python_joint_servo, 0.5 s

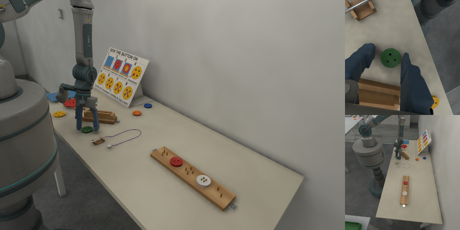R joints -9 59 127 2 9 -26, 341 53 23, -24 -4 -97, -54 83 11, 63. Torso joints 338. Base. Camera -160 -710 552, 77 44 -46, 53 -84 9
arm.servo_j([-0.164, 1.023, 2.208, 0.033, 0.157, -0.460])
arm.gripper.move(0.063)
torso.move(0.338)
base.move(0.000, 0.000, 0.000)

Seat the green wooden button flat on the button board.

arm.servo_j([-0.162, 1.039, 2.198, 0.031, 0.152, -0.459])
arm.gripper.move(0.041)
